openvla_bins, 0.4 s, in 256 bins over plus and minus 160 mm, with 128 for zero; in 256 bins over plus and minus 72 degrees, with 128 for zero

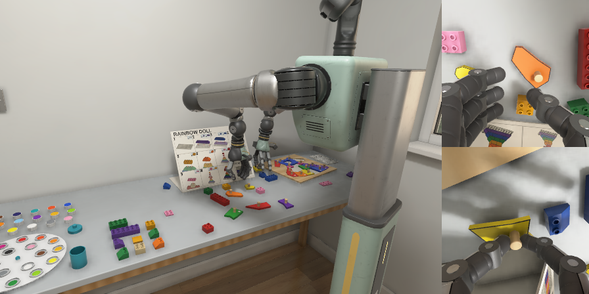R 208 102 1572, -19 97 16, 37 22 -90, 8, tips 0 -14 145, 23 95 135, 0 12 146, -23 95 135. L 80 135 1302, 3 94 33, -87 18 -45, 24, tips 0 22 145, 23 -20 146, 0 -20 147, -23 -20 147. Base. Camera 608, 3 -95 -30

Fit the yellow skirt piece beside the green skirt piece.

173 100 125 128 128 128 0 128 128 128 128 121 132 128 128 128 128 124 130 128 128 128 128 128 128 49 128 128 128 128 128 128 128 128 128 128 128 128 128 128 128
